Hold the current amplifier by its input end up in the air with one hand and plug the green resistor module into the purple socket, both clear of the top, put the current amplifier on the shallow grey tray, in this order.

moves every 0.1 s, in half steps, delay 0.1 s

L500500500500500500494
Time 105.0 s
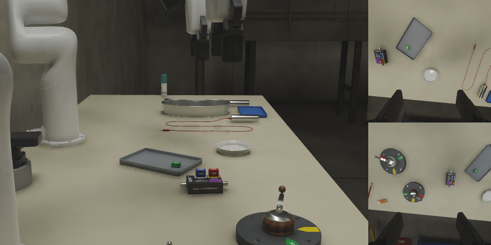C514 R517520434500600500491500600089e432451370 L510529526500600500491500600089e417451576

R498508501 L497508492500492500500
R497518503501500497495 L491522480500480500484
R497530505501500496500 L482538464500470500500
R496536506500500494492 L476548453500460500479
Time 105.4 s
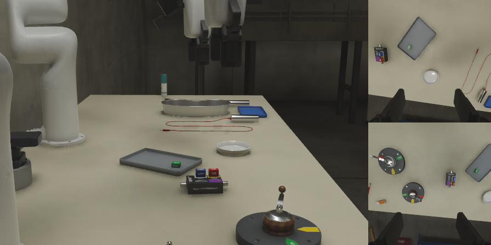C514 R517523434501600500491500600089e432451370 L509532523500600500481500598080e417451575

R494548506499500492500 L474556448500454500500
R494552506501500491493 L473560446500452500485
R494556508501500491500 L474562448499452498500
R494558508501502489495 L473562446499452498482
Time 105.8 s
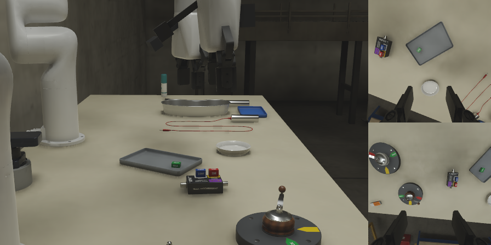C514 R516533436506600500491500600077e431451369 L504544511500600500449499586056e419449568

R492558509501500489500 L477562451499450498500
R492558507501500489496 L478564453498450501484
R492556507501500491500 L477566457498452501500
R492556509501500491497 L482564460499452498500
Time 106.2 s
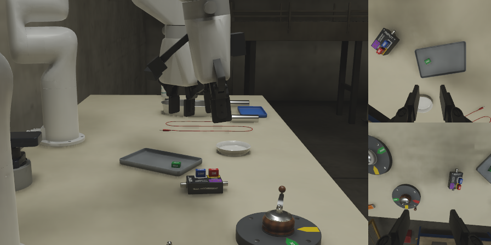C514 R514545438513599500491501600070e431451370 L499557501499600500422499562034e422448558

R496550508503500491500 L485564467499452498500
R494544506501500491500 L487564475497454499500
R497534505 L492556484497460499500
R495528504501500496500 L495544491499468498500
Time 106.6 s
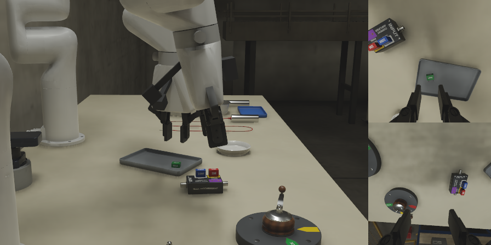C514 R513555439519598501491501600067e431450374 L496571495500600500405500532031e426449547

R498518501 L501524496499480498500
L499510498
hold
hold
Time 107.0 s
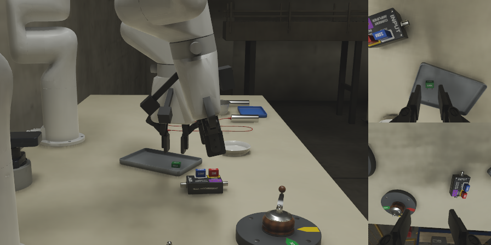C514 R513558439520598501492500600067e432449376 L495575494500600500402500520031e428450541

L500502500
L503520501
L503540501
L500544500
L500534500498498501500
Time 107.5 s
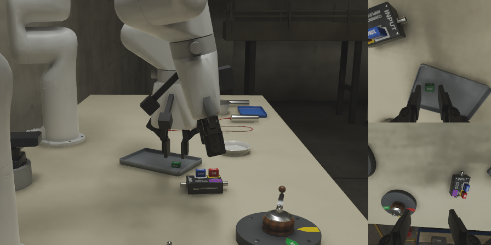C514 R513558439520598502492500600067e432450376 L496580494500600500402500520031e429452538

L501520502
L500508500500500500500
L499500498
L500498500500500500469
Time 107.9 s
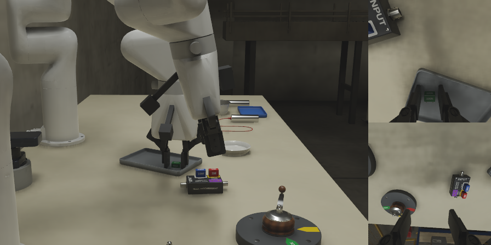C514 R513558439520598502492500600067e432450376 L496585494500600500402500520032e431453534

hold
hold
L500500500
hold
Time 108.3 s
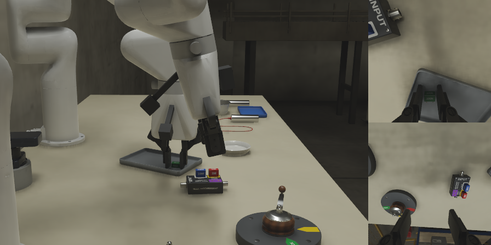C514 R513558439520598502492500600067e432450376 L496584494500600500402500520022e431453534

hold
hold
hold
hold
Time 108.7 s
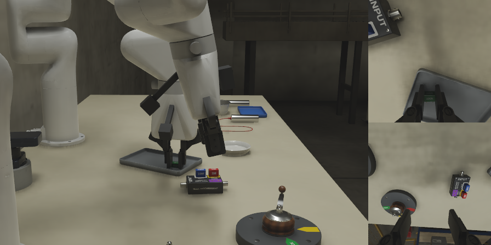C514 R513558439520598502492500600067e432450376 L496584494500600500402500520019e431453534

hold
R492510522499500498497 L499474504
R485520543501500497495 L499446509
R477530565501500496500 L497422524
R476536573501502496500 L489418544
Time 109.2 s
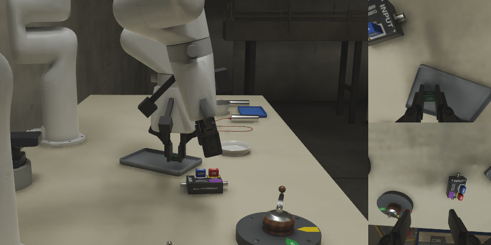C514 R511560444521598502491500600067e434449379 L496579495500600499402500520019e429451539

R473544577501500496497 L491424562
R478548566501500496500 L486440572e463498609
R482546548501500496500 L487458568
R490540527503500495500 L489474550
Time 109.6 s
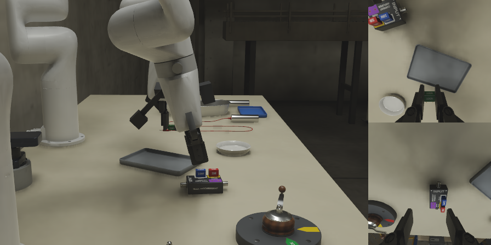C514 R506569459524597501492501600060e438449395 L493563506501600499402501520019e420449562

R497526511 L493488530
hold
L499500503
R500500500500500500500
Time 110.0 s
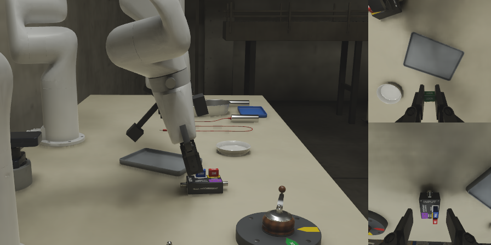C514 R505575462526597502493500600060e440449402 L491560513500600500402500520019e416450570

R500502500
R500514500
R500528500
R497538499
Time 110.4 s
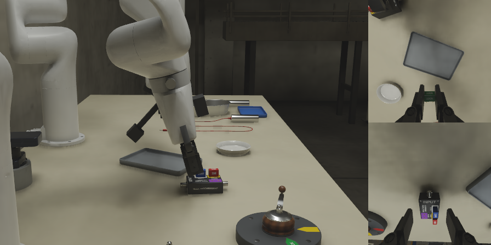C514 R505576463526597502493500600060e441450403 L491560513500600500402500520019e416450570

R498540501
R500534500
R500522500
R503510501
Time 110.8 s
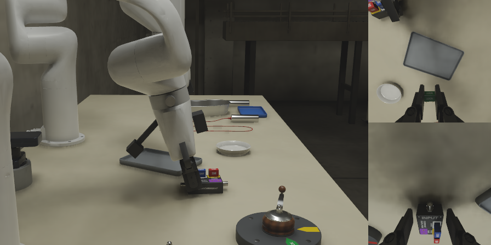C514 R504584462526597502493500600060e443452410 L491560513500600500402500520019e416450570

hold
hold
R500500500500500500460
R500500500500500500460
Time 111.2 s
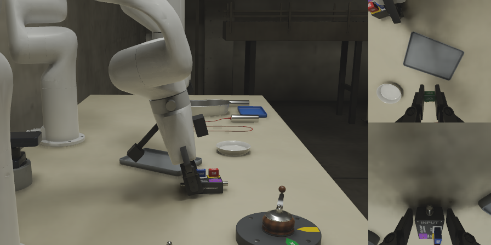C514 R505585463526597502493500600060e444452412 L491560513500600500402500520019e416450570

R500500500500500500460
R500500500500500500460
R500500500500500500460
R500500500500500500460
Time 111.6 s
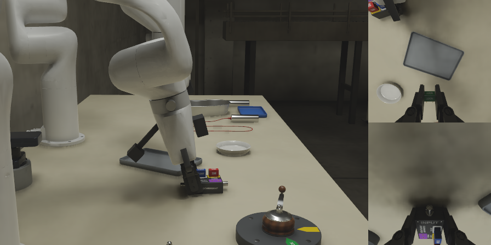C514 R505585463526597502493500600045e444452412 L491560513500600500402500520019e416450570

R500500500500500500490
R500500500500500500490
R500500500500500500490
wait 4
R498476501499488498500 L505498503499506503500
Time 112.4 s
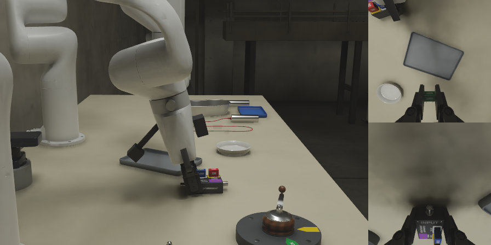C514 R505585462526597502493500600045e444452412 L491560513500600500402500520019e416450570

R498454501500476494500 L512496504496512508500
R501442502499466492500 L526490508494518513500
R496446501497458491500 L539484515492520515500
R497450505498454488500 L548480518493522517500
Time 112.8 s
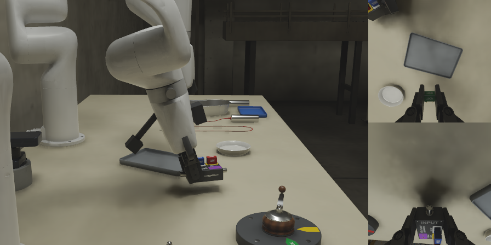C514 R504578462529596506477501597045e441450403 L494559514495600498404495528019e419449568

R497460505497454486500 L553478518491524518500
R498470507495456485500 L553476514489526518500
R499474511494456483500 L553474514489526516500
R502476512494456483500 L549474507489526516500
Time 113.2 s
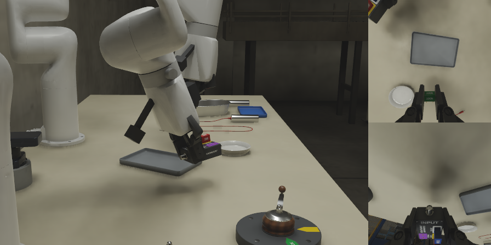C514 R504569464535593515446507584045e438448393 L505554518481598493411486544019e425449556

R504480511494456483500 L548474505489524516500
R504484513494456483500 L540476499487524517500
R507486515494456481500 L534476495484524516500
R512486517493458479500 L528478490484524516500
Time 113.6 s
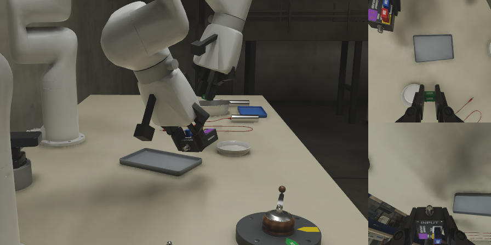C514 R504565466540588523423519562045e437448390 L515548519468594489423481561019e435453539

R513490519490458478500 L525478487482524516500
R518488521490460476500 L517482482482524516500
R516494524490460476500 L515482480482522516500
R522492527490460476500 L508486472480522515500
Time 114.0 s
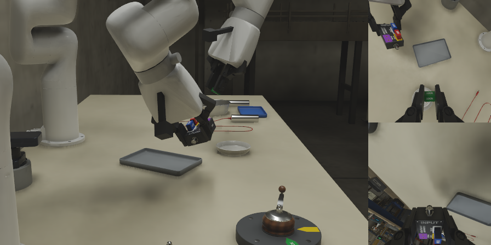C514 R507562470546583532413535534045e438448393 L520544517456588485438482576019e446459531

R526498527487462475500 L503490470480522515500
R532496532487464473500 L496494463480520515500
R535496537487464473500 L490498457480520515500e531528485
R540500537486466471500 L484508451479518513500e524526484
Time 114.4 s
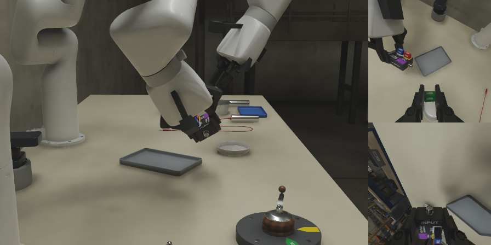C514 R512560476551576540416553505045e442450401 L521541510444580480453488588019e455465529

R541496541489466472500 L480518448479518513500
R539500535490474476500e513512540 L482524453484512509500
R531496530492482482500 L485526463489508506500
R517498520494490489500 L492522475
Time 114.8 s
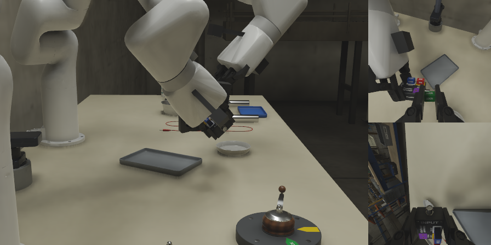C514 R520560484554570546429567481045e445452409 L517545499434572477465498594019e459470526

L495518485496502501500
L500508494
hold
R501498497502500499500
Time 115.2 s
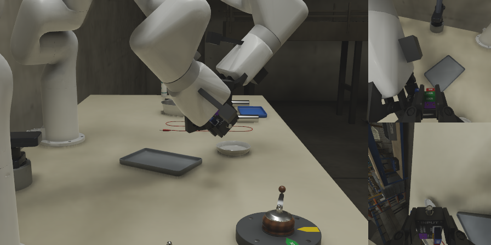C514 R522560487555569547433570476045e446453412 L516548496433571476467501594019e460472525

hold
hold
hold
R500500500
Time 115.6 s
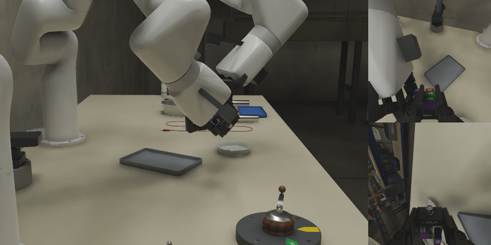C514 R523560486555568548433571477045e446453412 L516548496433571476467501594019e460472525

hold
L503504501503500501500
L505506503
L507508502
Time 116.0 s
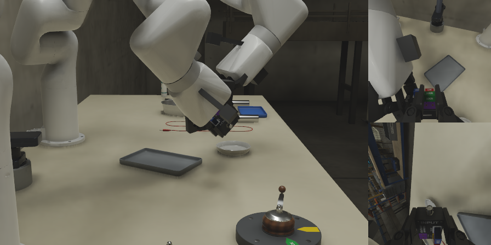C514 R523560486555568548433571476045e446453412 L516548496433571477467500594019e460472525

L507506502
L506506500
L507506502502496499500
L507506502504494501500
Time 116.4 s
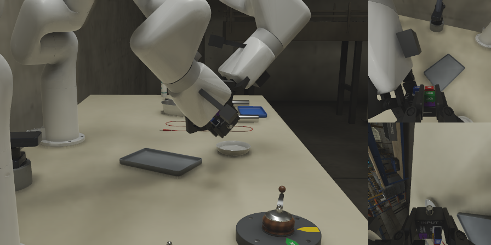C514 R523560486556568547433571476045e446453412 L518550496433570477467499594019e462473525

L505506503500500500500
L504506505490512495500
L504504505
L505502503506494500500
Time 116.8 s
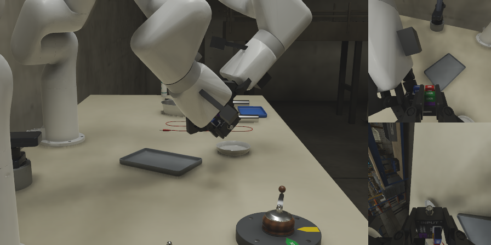C514 R523560486556569547433570476045e446453412 L518551496433570477469502595019e463474525

L504504501
L503504503492506496500
L504504505
L503504503506494500500
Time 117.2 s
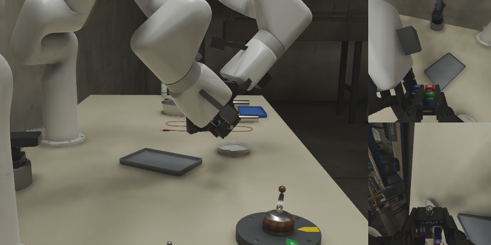C514 R523560486556569547433570476045e446453412 L518551496433570476469502595019e463474525

L504504501509492501500
L503504503495508497500
L504504505
L505504503506494500500
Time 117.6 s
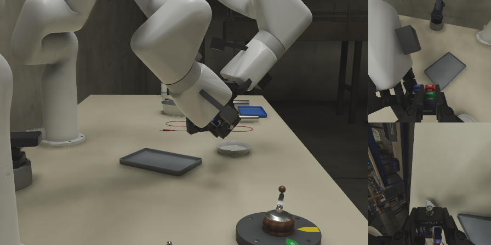C514 R523560486556569547433570476045e446453412 L519551496433570477470503595019e463474525

R494494502
L503504503495506497500e500504494
L503504503
L503504501504494501500
